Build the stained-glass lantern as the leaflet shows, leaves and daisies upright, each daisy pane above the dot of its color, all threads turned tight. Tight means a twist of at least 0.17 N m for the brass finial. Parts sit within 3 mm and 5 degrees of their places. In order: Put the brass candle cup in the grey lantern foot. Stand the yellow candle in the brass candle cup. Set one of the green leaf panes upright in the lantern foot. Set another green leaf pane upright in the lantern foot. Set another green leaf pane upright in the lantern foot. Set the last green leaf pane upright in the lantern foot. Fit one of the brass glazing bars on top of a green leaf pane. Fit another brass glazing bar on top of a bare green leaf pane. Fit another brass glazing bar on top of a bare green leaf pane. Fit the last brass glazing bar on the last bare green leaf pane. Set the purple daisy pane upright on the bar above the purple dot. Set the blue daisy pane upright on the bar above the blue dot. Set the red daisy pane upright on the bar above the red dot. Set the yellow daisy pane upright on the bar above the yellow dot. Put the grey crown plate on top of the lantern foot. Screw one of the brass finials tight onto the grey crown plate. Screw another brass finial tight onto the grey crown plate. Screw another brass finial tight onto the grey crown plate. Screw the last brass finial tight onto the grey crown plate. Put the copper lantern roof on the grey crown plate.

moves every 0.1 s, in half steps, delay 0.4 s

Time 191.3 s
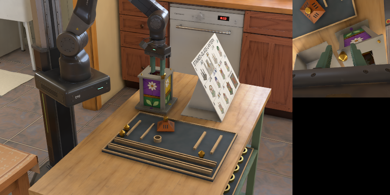C527 R515691671500600500413500550040e460566703

R458524447500402500500
R458526447500402500500
R458526449500400500500
R458524449498400499500
R458524447498402499500
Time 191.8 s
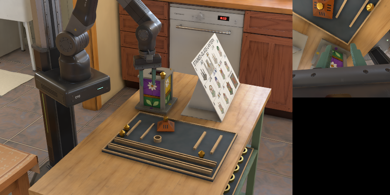C527 R505698659500600500404500471040e461567697

R458524447498402499500
R458524449499402502500
R460524450497402501500
R460528448498402499500
R460532450500404500500
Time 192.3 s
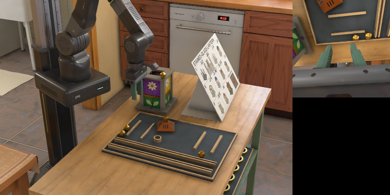C527 R494705645501600500465501407040e462570686

R465544458500418500500
R474554468498436499500
R483558483498462499500
R492552493497484501500
R498532499
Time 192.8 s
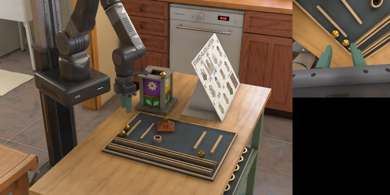C527 R483713631500600501551500414040e462575674

R499510502500498500500
hold
hold
hold
hold
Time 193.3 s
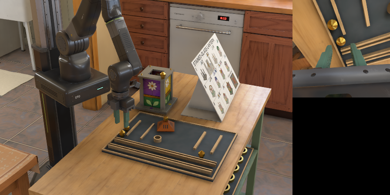C527 R480726626500600500576500435040e468583663

R499498502
R500498504
hold
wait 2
R498520499
R498540499
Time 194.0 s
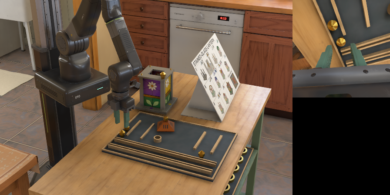C527 R480726626500600500576500435040e467583663

R497544501
R499534502
R499526502
R499522502500500500460
R499512502
hold
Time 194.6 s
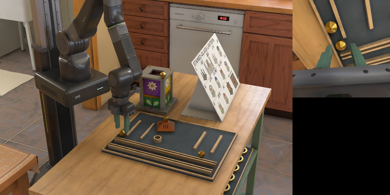C527 R480733626500600500576500435040e471588660

hold
hold
hold
R497494501
R499468504500498500500
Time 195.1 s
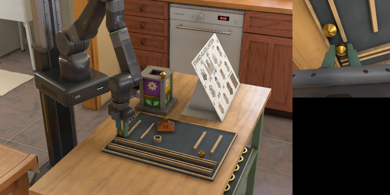C527 R480737626500600500576500435024e473592657

R502438512500492500500
R507422531500478500500
R514424551500460500500
R520430575500440500500
R526436592500426500500
R529440602500418500500
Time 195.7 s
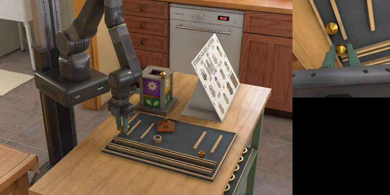C527 R480731627500600500578500437024e470587661

R529440606500416500500
R529440606503414499500
R529440606503414499500
R532440605502414501500
R530440604502416501500
